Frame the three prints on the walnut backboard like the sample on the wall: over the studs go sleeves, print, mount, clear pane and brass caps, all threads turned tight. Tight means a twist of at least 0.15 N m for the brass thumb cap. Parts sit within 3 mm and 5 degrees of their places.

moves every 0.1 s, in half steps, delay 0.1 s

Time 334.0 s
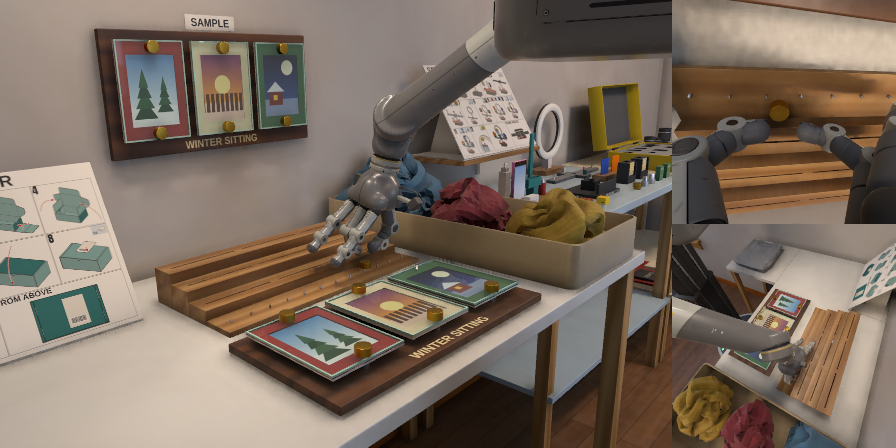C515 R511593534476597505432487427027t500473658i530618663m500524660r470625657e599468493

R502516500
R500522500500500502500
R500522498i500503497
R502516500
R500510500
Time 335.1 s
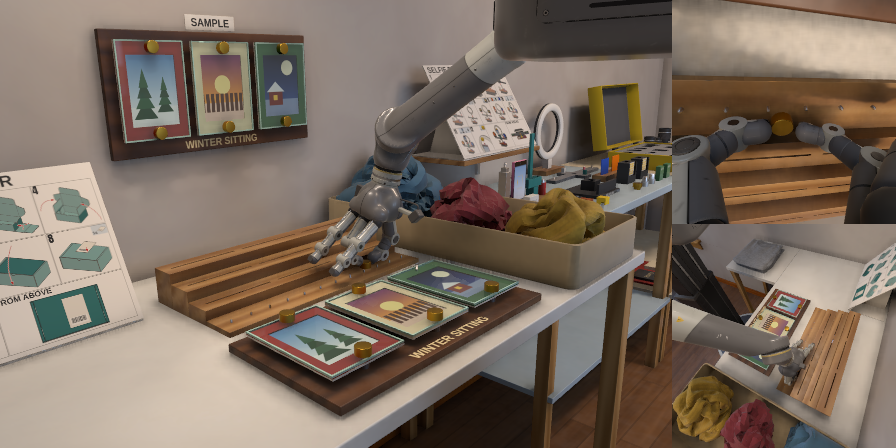C515 R512598534475597504433486427019t500477658i530625657m500520660r470625657e598472493

Rt500502498i500493506m500497498r500493506
R500498500t500503499i500493506r500493506
R500492500i500492506r500492506
R500478500i500492506m500497499r500492506
R500460500i500492506r500492506e514474499
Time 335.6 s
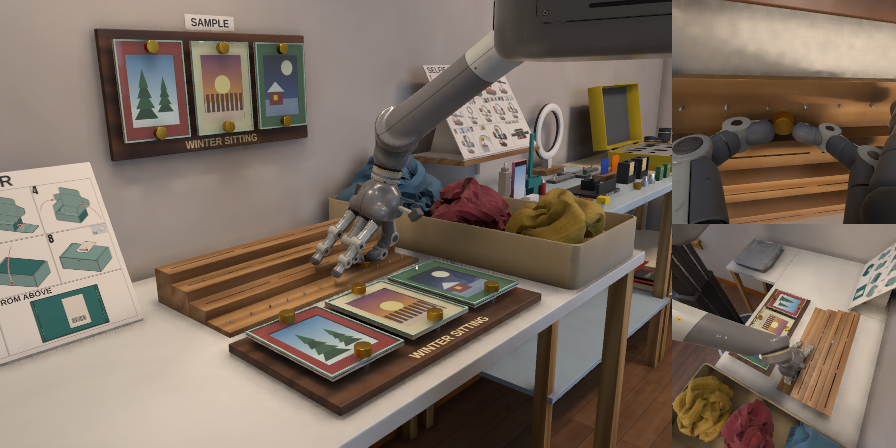C515 R512596534475597504433486427018t500478657i530614665m500519659r470614665e598470493

R506448496500496498500t500502499i500492505r500492505e518464499
R513444487502492498500m500496499e526458498
R517456481506476498500t500503499
R524474478510452495500i500496502r500496502
R522490480515432491500
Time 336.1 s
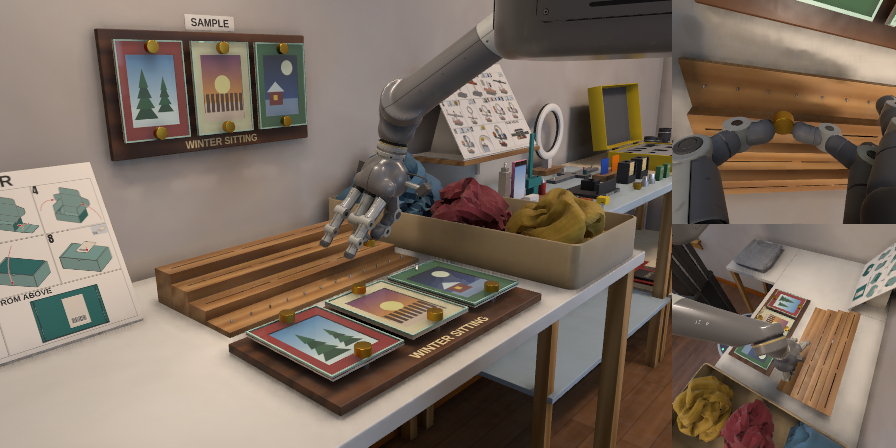C515 R516584530477597505449492414017t500478658i530605671m500519660r470606671e605461492

R517496483519418487500e510500497
R513498485521412487500e512506495
R513500485521410489500e508504497
R513500487521410487500e508500497
R513500487521410487500e506496498
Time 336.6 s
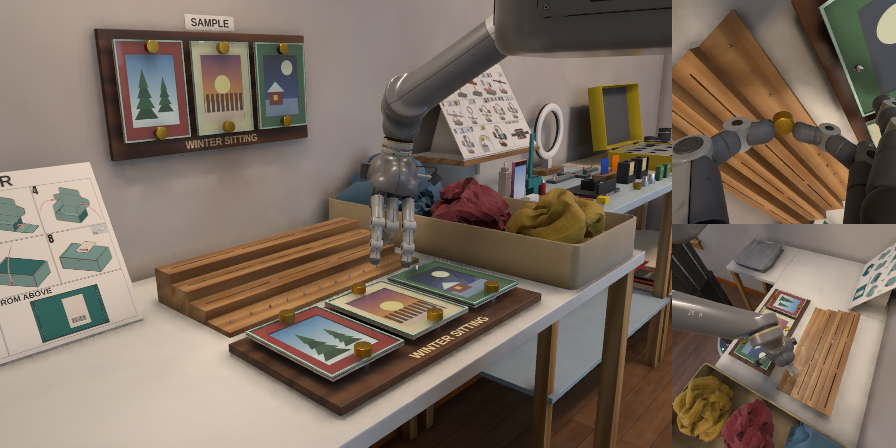C515 R520584526483598508531513406017t500478658i530603672m500519660r470603672e608461491

R511498485517408487500e506494498
R513498485515408485500e500496500
R513498487515408483500e500494500
R513500487515408483500e502488500
R513500485513408485500e502488500
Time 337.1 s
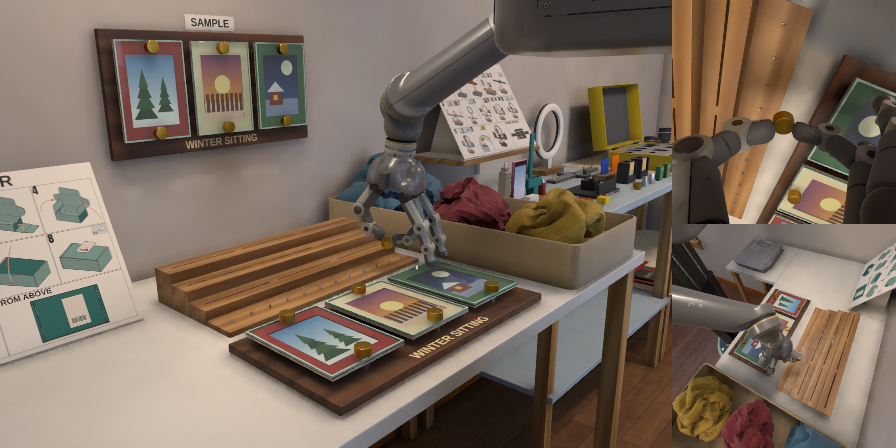C515 R524584522489599511594514469017t500478658i530603672m500519660r470603672e609459490

R513498485513408483500e502486500
R513498485511408483500e496488502
R513498487509408481500e492486503
R513500487507408480500e492484503
R513500485507408480500e494488504
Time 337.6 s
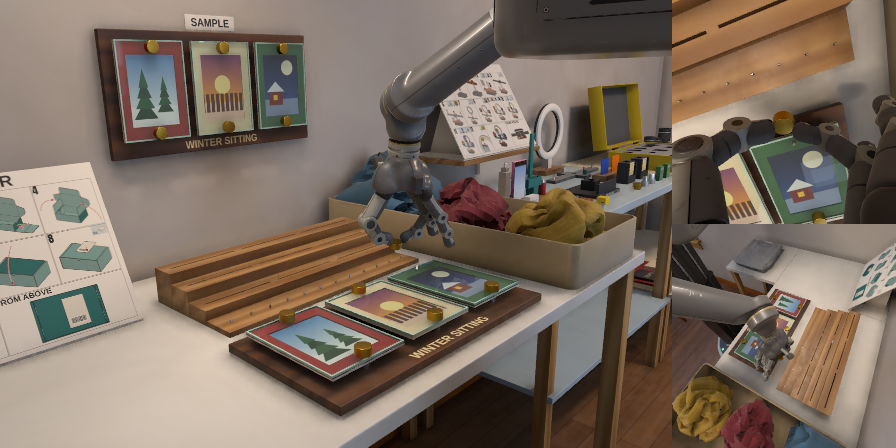C515 R528583518495599514583496556017t500478658i530603672m500519660r470603672e608455491

R513498487507408480500e490484503
R515500485505408480500e490480503
R513498485504408478500e490482503
R513498487504410478500e484480505
R513500487502410476500e484480505
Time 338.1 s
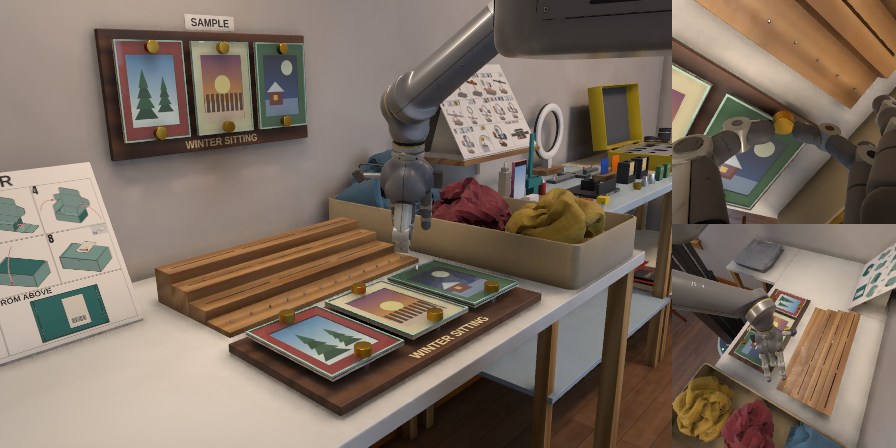C515 R532583515500598518506482598017t500478658i530603672m500519660r470603672e605450492

R513498485500408476500e482480505
R513498485500410476500e486482503
R511498487500416478500e486484503
R511500489499430482500
R508498495499452486500
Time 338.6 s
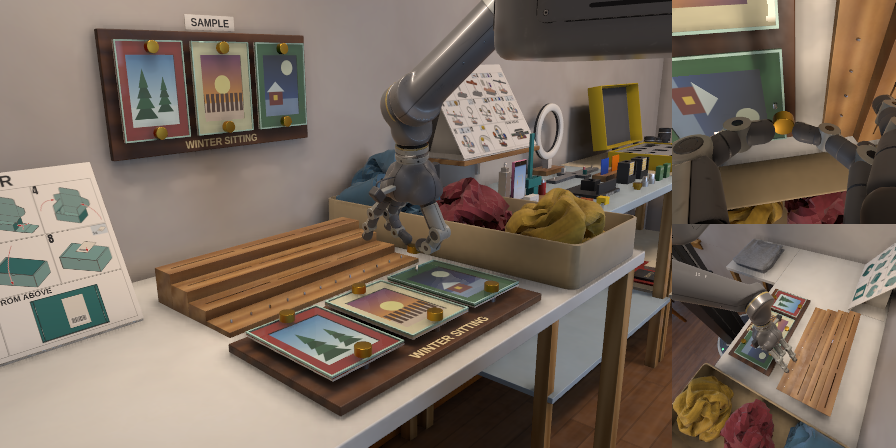C515 R535583511505598521430489570017t500478658i530603672m500519660r470603672e601445493

R502500496501474492500
R500500498500490498500
hold
hold
hold
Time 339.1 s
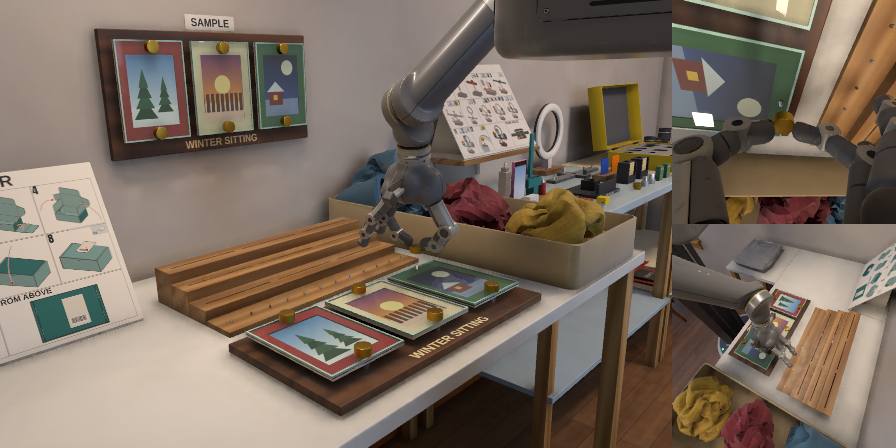C515 R536583511506597521421491561017t500478658i530603672m500519660r470603672e600444493

R500510500
R502522500e500524502
R502528498e502528502
R500528498498498500500e500528502
R500522500
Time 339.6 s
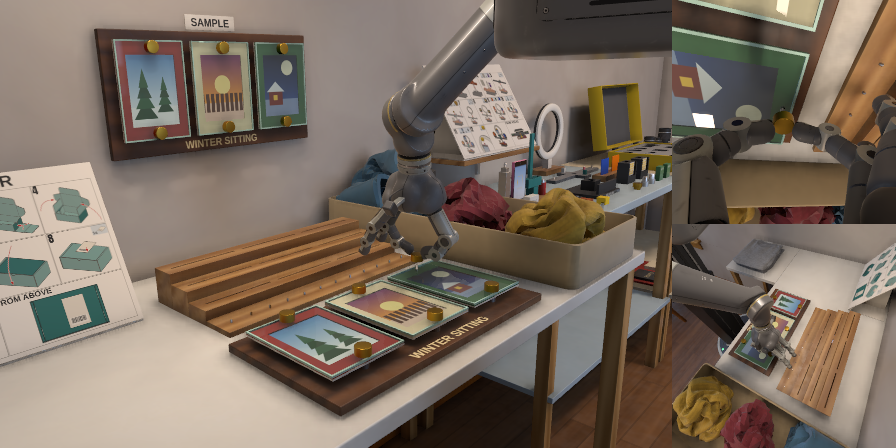C515 R536589510506598521421492561017t500478658i530603672m500519660r470603672e600449493

R500514500
R500508500
R500506500
hold
hold
Rt500502499
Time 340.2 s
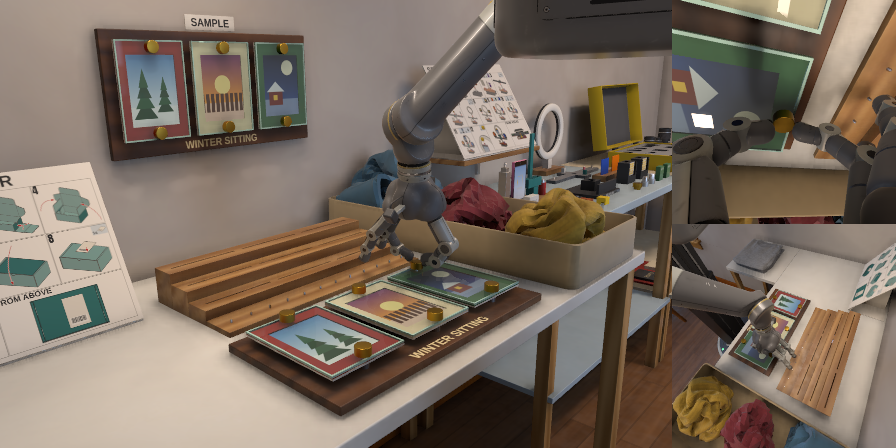C515 R536591511506598521421492560017t500478658i530603672m500519660r470603672e599451494

Rt500501500m500499500
Rt500499500m500501500
Rt500498500m500502500
Rt500496500m500504500
Rt500495501m500505500
Rt500495500i500510494m500505500r500510494
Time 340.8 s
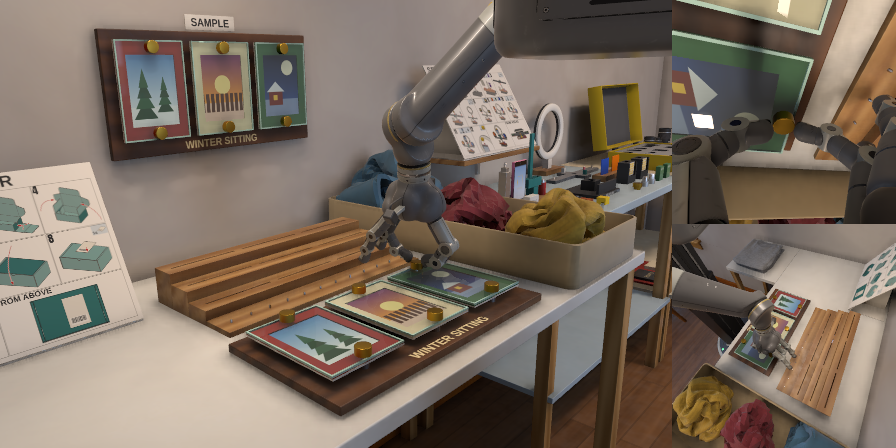C515 R536591511506598521421492560024t500475658i530603672m500522660r470603672e599451494

Rt500497500i500515491r500515491
Ri500515490r500517488
Ri500512491r500512491
Rr500507494
Rr500504496
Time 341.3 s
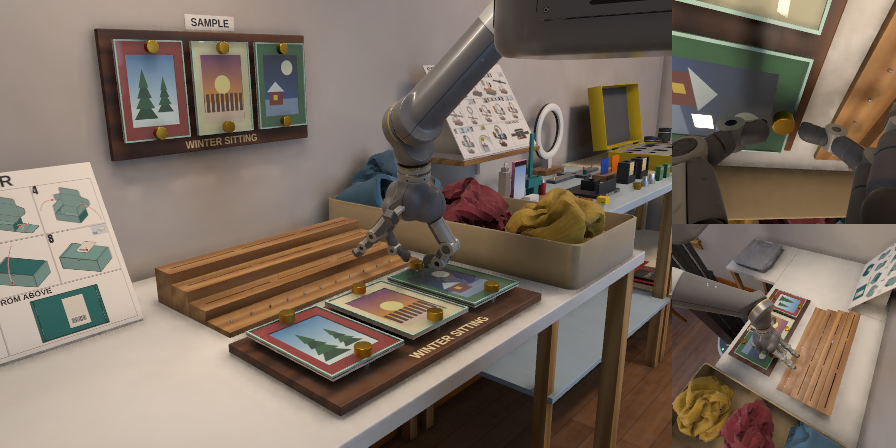C515 R536591511506598521421492560030t500472658i530621661m500525660r470623659e599451494

R500498500498500502500i500504496
R498492500485498511500r500504496
R498486504472498522500i500502498r500503497e541478487
R489486511476498520500i500504496r500503497e523482492
R473492516491498511500i500503497r500503497e488492503
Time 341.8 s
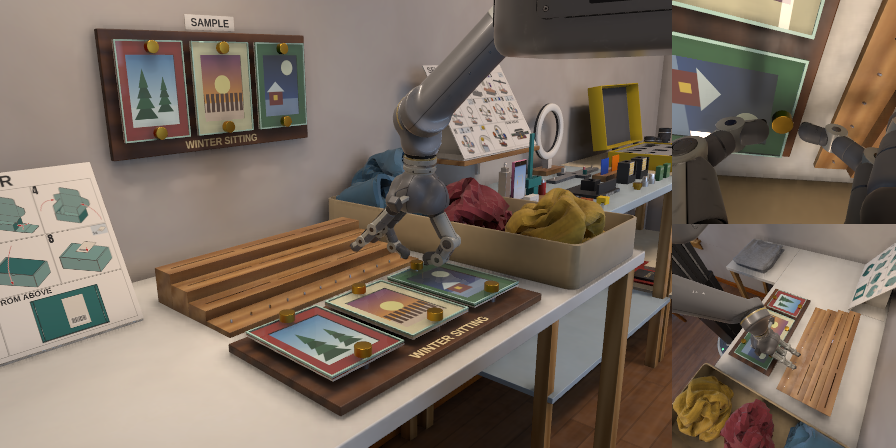C515 R535589511495600506421492561030t500472658i530621660m500525660r470619662e604448492

R469502508498500504500i500505496r500503497e473502508
R478512500r500503497
R484512503i500504496
R479508516i500501499r500503497
R486508529
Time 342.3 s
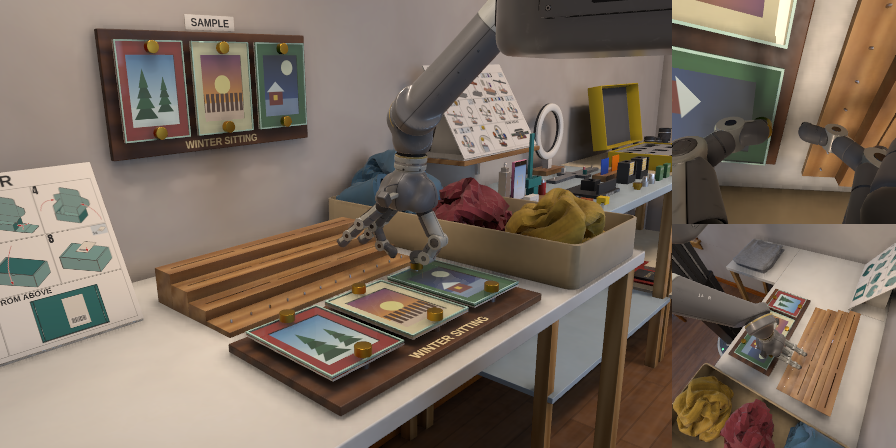C515 R528590513493600505421492561030t500472656i530625656m500525660r470616664e598449494

R507508537t500500502r500505496
R528506522r500506495e525508494
R540506499t500499503e535504491
R528506474r500505496e527494492
R505506458t500496504r500505496e510494497
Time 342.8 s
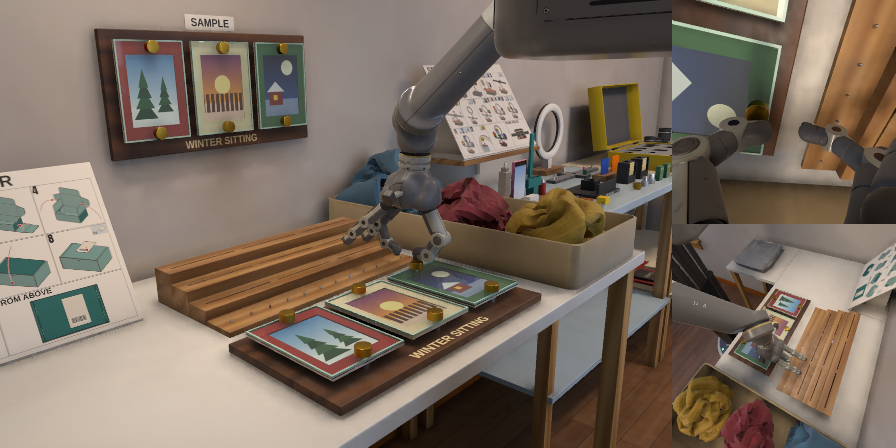C515 R534590516493600505421492561027t500476656i530625657m500525660r470619662e602449493

R479506464t500495504r500505496e490500503
R459506487t500494504r500503497e473508508
R463508513t500494504e473514508
R483508535t500495504r500502498e486518505
R509508537e508512499
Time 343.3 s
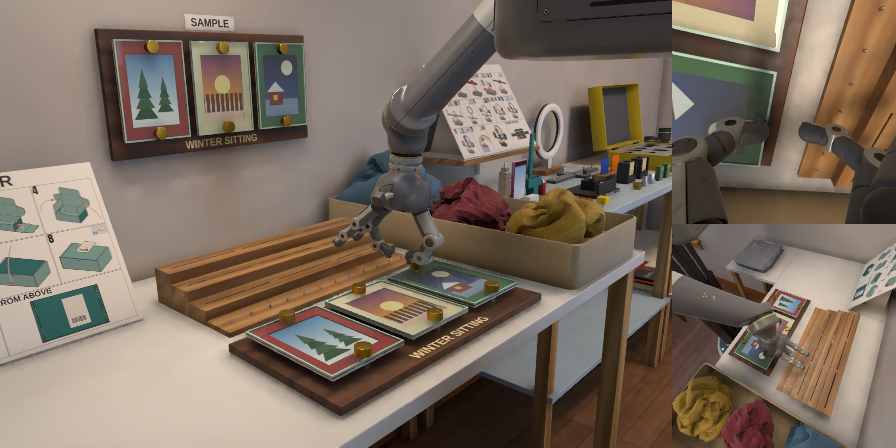C515 R527590515494600505421492561031t500471658i530625657m500525660r470624657e597450494

R536510525e531508492
R544510499
R534508470
R507508458
R477508464t500494504
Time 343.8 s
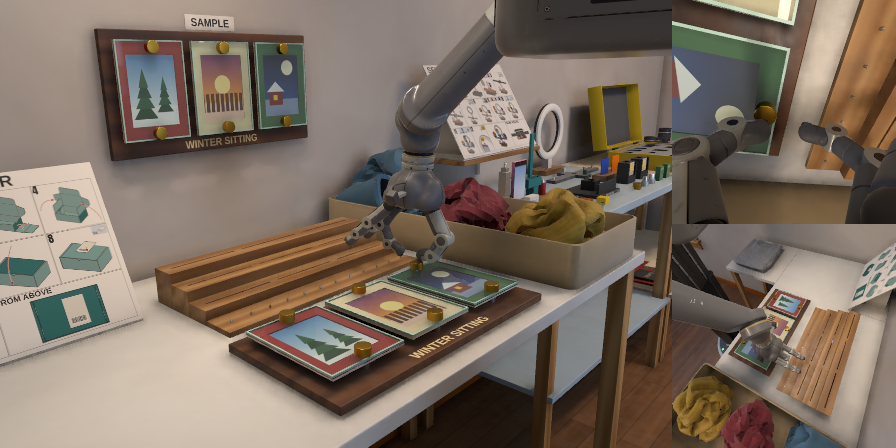C515 R533590513493600505421492561029t500473658i530625657m500525660r470625657e602448493

R461508487
R463510517t500495504e473522508
R483510535e492524503
R513510541t500498503e514514497
R536510527e531506492
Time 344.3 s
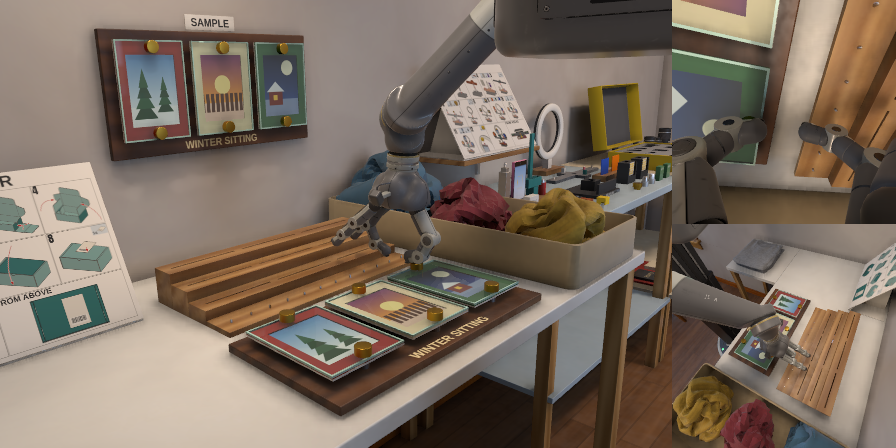C515 R528590517494600505421492561032t500471658i530625657m500525660r470625657e598450494

R546510497t500498503e535500491
R532510472t500497503e527494492
R505510456e510496497
R479510464e490504503
R459510487t500495503e475516508
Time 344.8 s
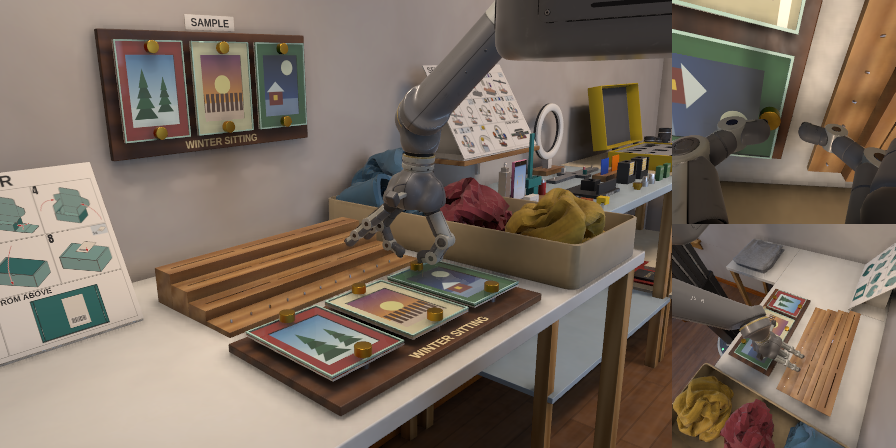C515 R532590512494600505421492561030t500473658i530625657m500525660r470625657e601448493

R463510513
R483510537
R511510539
R538510527t500499502
R544510499
